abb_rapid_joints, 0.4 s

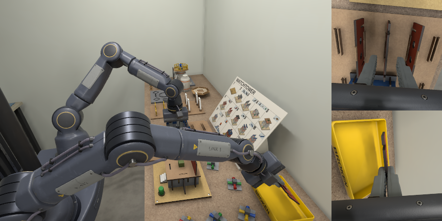R joints -3 60 -2 58 -50 23 128, 787 -198 102, 71 -5 -71, 70 -4 71, 3. L joints 10 43 27 87 -43 65 -60, 526 168 95, 0 1 -100, -100 7 0, 33. Torso joints 538. Base. Camera 391 -558 627, 11 87 -49, 98 -16 -7
T_ROB_R: MoveAbsJ [-3.2,59.8,-1.9,58.2,-49.9,22.9,128.2], vmax, fine, tool0;
T_ROB_R: g_MoveTo 2.8;
T_ROB_L: MoveAbsJ [10.1,43.0,27.4,86.7,-42.9,65.5,-60.2], vmax, fine, tool0;
T_ROB_L: g_MoveTo 32.6;
Set_torso [537.9];
Set_base [0.0,0.0,0.0];

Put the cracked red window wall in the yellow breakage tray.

T_ROB_R: MoveAbsJ [-0.6,69.2,-0.8,48.4,-48.9,22.0,125.4], vmax, fine, tool0;
T_ROB_R: g_MoveTo 0.2;
T_ROB_L: MoveAbsJ [11.6,48.0,25.9,88.5,-47.1,59.5,-57.2], vmax, fine, tool0;
Set_base [-0.1,-0.1,0.0];
